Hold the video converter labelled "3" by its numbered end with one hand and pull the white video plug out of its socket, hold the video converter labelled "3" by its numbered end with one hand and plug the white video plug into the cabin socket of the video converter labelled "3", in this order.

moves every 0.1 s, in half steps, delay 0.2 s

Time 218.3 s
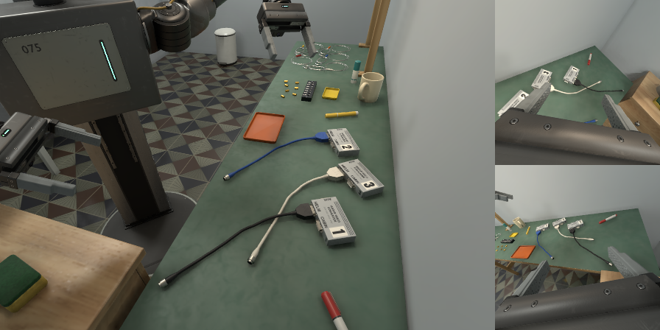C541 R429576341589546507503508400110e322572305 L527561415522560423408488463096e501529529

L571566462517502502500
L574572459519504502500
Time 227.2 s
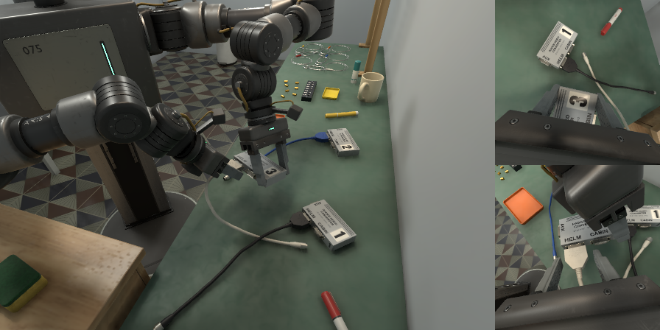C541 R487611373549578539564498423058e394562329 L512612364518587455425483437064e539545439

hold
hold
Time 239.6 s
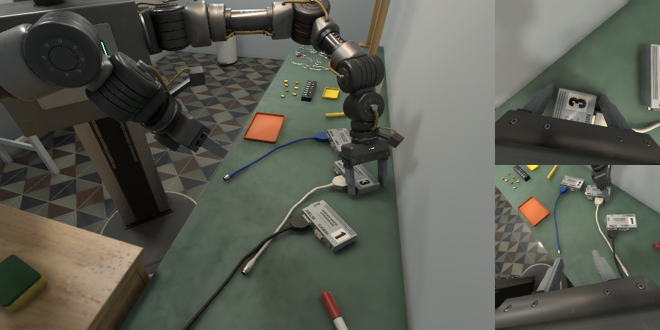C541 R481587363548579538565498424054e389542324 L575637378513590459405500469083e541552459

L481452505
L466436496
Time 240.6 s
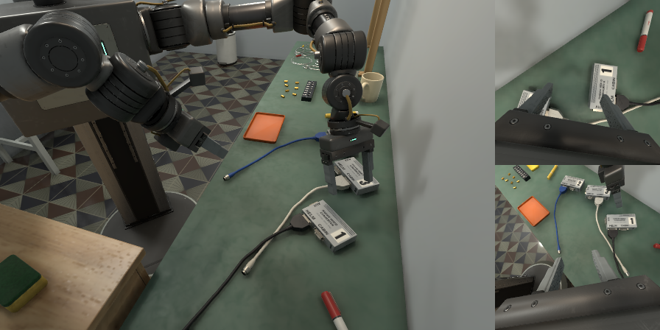C541 R481587363548579538565498424054e389542324 L555619361517590460408500461089e540543448

L473520447500494500500
L486520468498496500500
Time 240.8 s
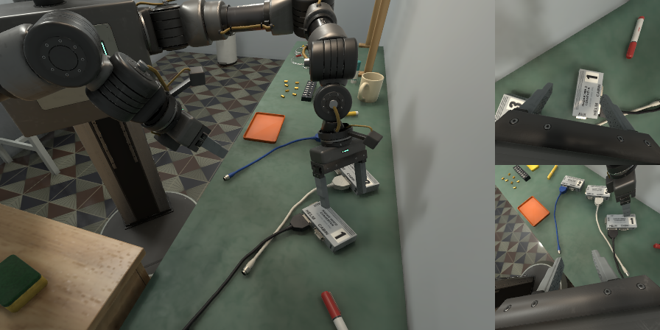C541 R481587364548579538565498424054e389542324 L549619352519590461409500458089e539543439

L497512486498498500500
hold
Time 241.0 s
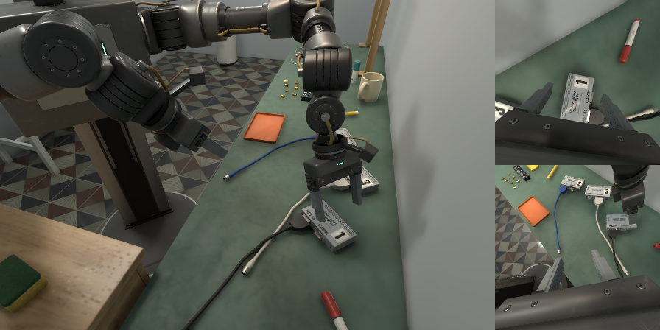C541 R481587363548579538565498424054e389542324 L546621346520590461410500456089e538543432

hold
L498498500
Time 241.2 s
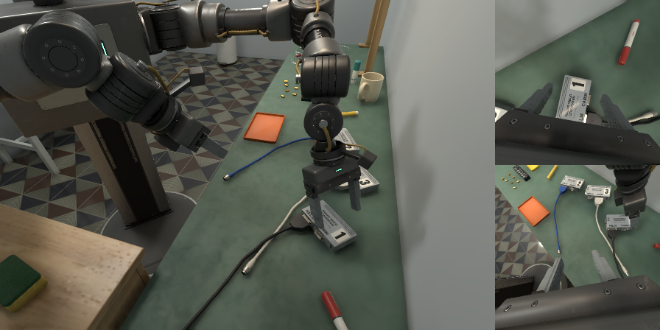C541 R481587363548579538565498424054e389542324 L546623344520590461411500455089e537544430

hold
hold
L503514495500500500496
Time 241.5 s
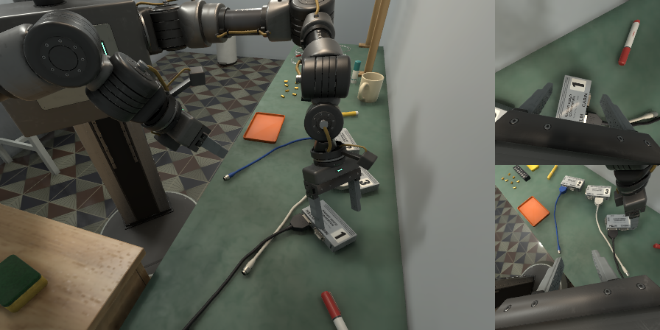C541 R481587363548579538565498424054e389542324 L546623344520590461411500455089e537544430

L505528488
L508542482
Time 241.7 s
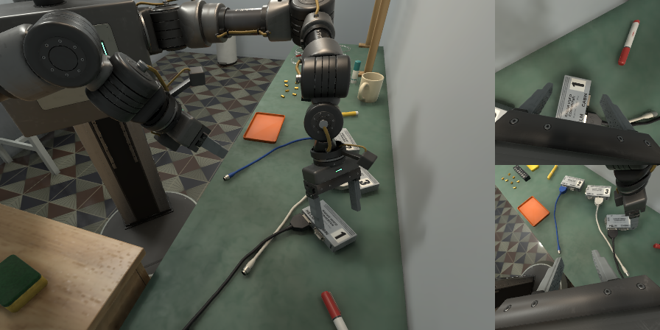C541 R481587364548579538565498424054e389542324 L546623344520590461411500455089e537544430

L511548479
L509548479
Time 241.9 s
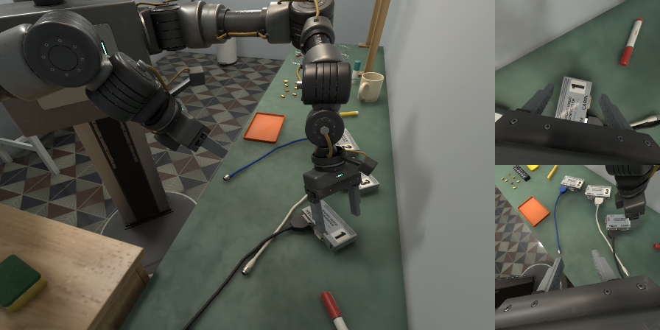C541 R481587364548579538565498424054e389542324 L546626342520590461411500455085e537546429

L508540484500498498494
L507528488
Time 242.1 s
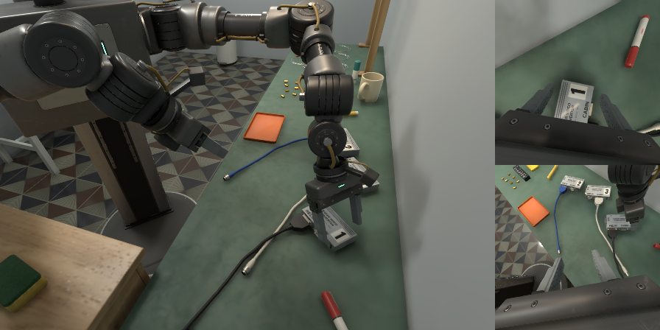C541 R481587363548579538565498424054e389542324 L547632340519590461411500455085e536549426

L504516491
L501508498
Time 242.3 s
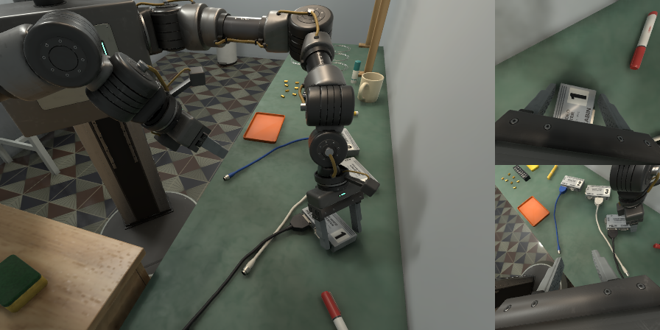C541 R481587363548579538565498424054e389542324 L548636338520590461411500454079e535552423

hold
hold
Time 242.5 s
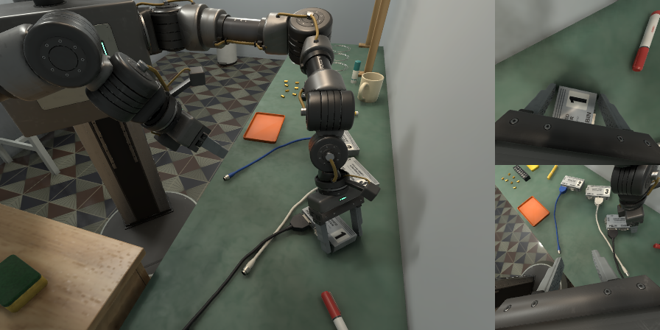C541 R481587363548579538565498424054e389542324 L549637338520590461411500454079e535552422

L500500500500500500496
hold
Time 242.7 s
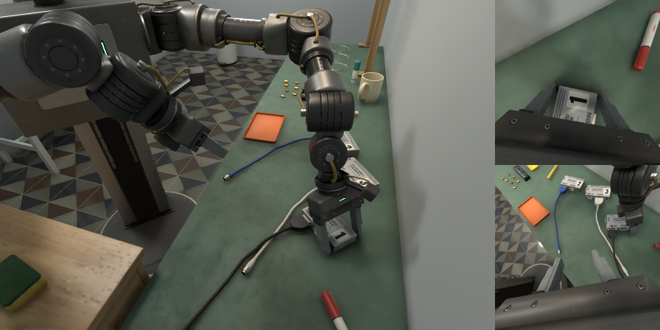C541 R481587364548579538565498424054e389542324 L549637338521590461411500454079e535553422

hold
hold
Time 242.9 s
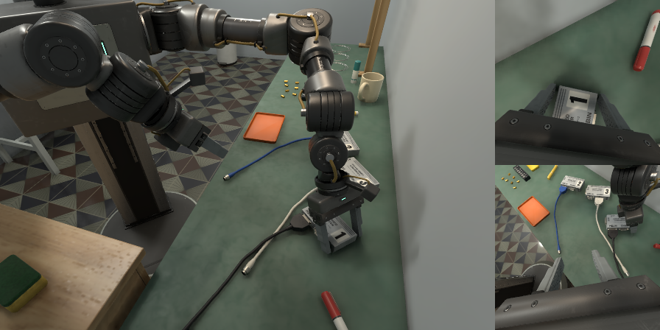C541 R481587364548579538565498424054e389542324 L549637338521590461411500454075e535553422

L500500498500500500460
L500500498500500500460
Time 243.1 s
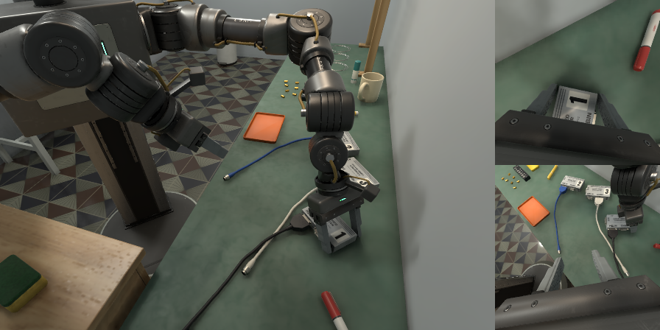C541 R481587363548579538565498424054e389542324 L549637338520590461411500454075e535553422

L500500500500500500460
L500500500500500500490
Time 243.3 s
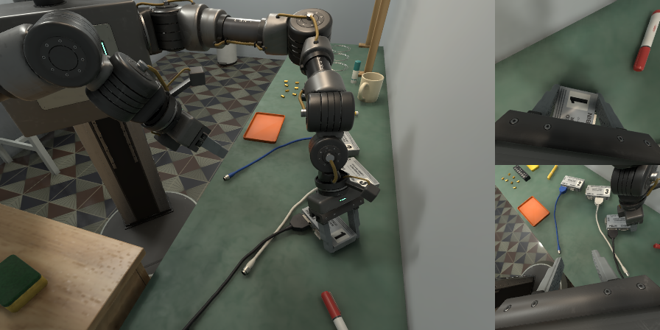C541 R481587364548579538565498424054e389542324 L549637338520590461411500454065e535553422

L500500500500502500490
L500496500500504500490
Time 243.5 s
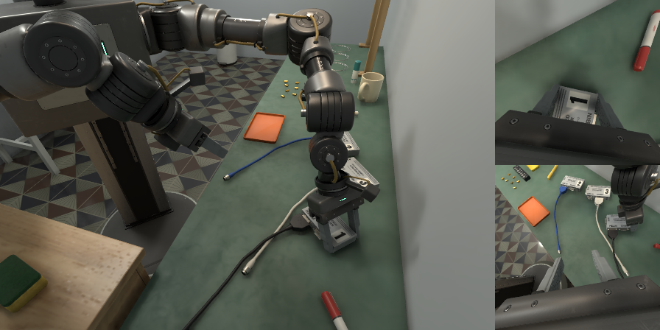C541 R481587364548579538565498424054e389542324 L549637338520590461411500454064e535553422

L500490498500510500500
L497488497500520500500
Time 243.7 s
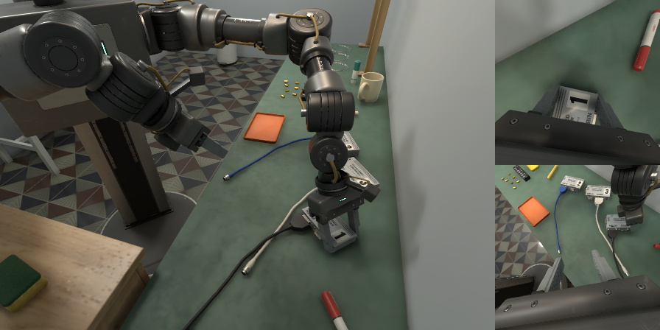C541 R481587364548579538565498424054e389542324 L549637338520590461411500455064e535553422

L497490497500528500500
L496494499500534502500
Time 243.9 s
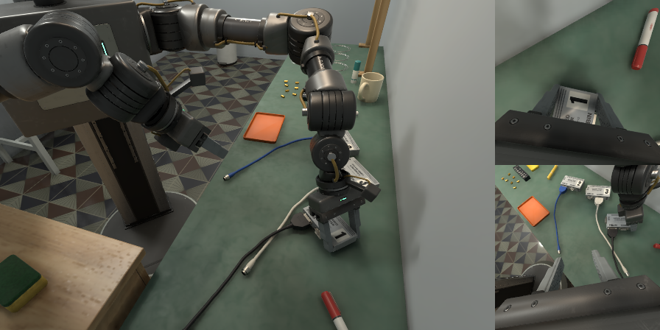C541 R481587363548579538565498424054e389542324 L549637337519590460409500459064e535552423

L496496499500534502500e501492506
L495500497500530502500
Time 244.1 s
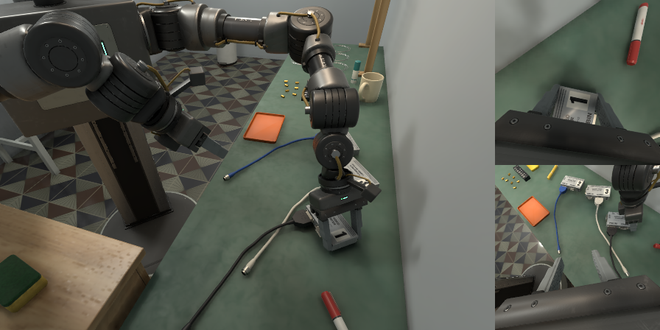C541 R481587363548579538565498424054e389542324 L548636337514590458405501468064e536552424

L497502497500524500500
L498506499500516500500
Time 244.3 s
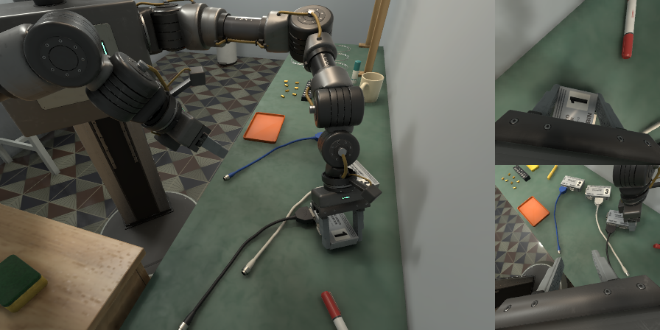C541 R481587364548579538565498424054e389542324 L548636337509590457402500480064e536551424

L498506500
hold
